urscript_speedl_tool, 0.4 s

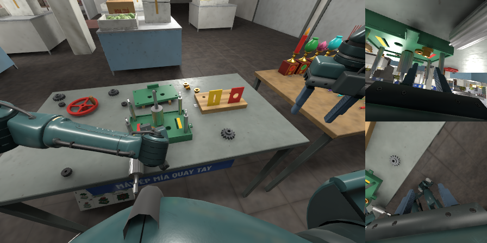R 317 225 258, 0 100 -1, 90 -1 -45, 60. L -135 393 337, -33 58 74, -92 -1 -40, 40. Base. Head -12 45. Camera 1302, 0 70 71, 100 0 0

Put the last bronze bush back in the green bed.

speedl(in_tool([0.000, 0.000, 0.000, 0.00, 0.00, 0.00]), a=5) # right
rq_move(116) # right
speedl(in_tool([0.000, -0.009, 0.009, 0.00, 0.00, 0.00]), a=5) # left
rq_move(161) # left
set_base([0.000, 0.000, 0.000])
set_head([0.00, 0.00])
